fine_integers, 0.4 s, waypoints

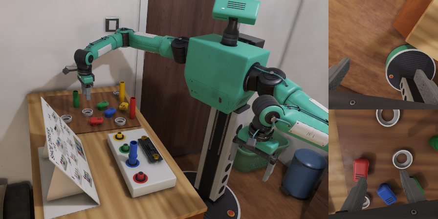R 493 -513 158, -2 0 -100, -22 -98 1, 56. L 453 397 281, 0 0 -100, 0 -100 0, 110. Base. Camera 1152 627 833, -65 -58 -49, -70 70 11
49265,-51276,15826,31165,-3504,-331,5632,45327,39692,28087,-31373,15,59,11000,0,0,0

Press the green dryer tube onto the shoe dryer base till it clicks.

47118,-66801,12923,31211,-3263,-385,5632,45333,39651,28096,-31376,14,76,11000,-3,5,4
